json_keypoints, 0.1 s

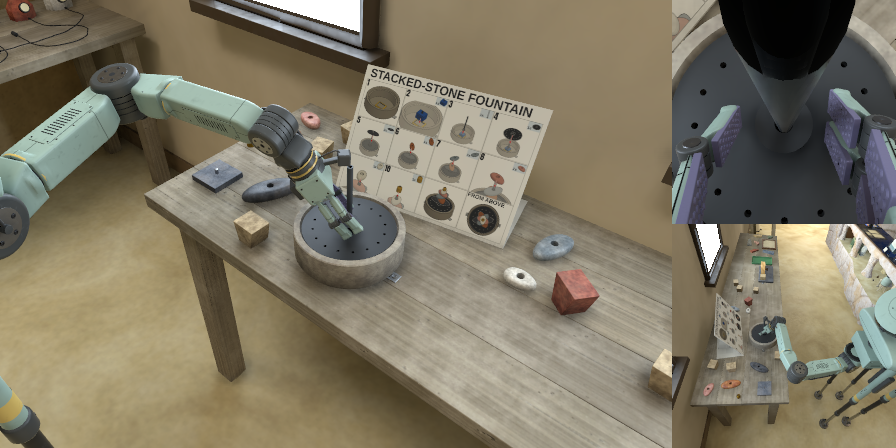R 746 -346 98, 38 -38 -84, -71 -70 -1, 66. Base. Camera 123 -852 785, 57 49 -66, 65 -76 0
{"arm": {"points": [700.0, -300.1, 199.1, 776.7, -315.5, 98.4, 715.3, -376.2, 98.0]}, "base": [0.0, 0.0, 0.000]}

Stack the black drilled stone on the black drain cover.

{"arm": {"points": [700.4, -298.8, 209.7, 782.0, -310.9, 109.1, 710.1, -380.8, 109.3]}, "base": [-0.1, 0.1, 0.000]}
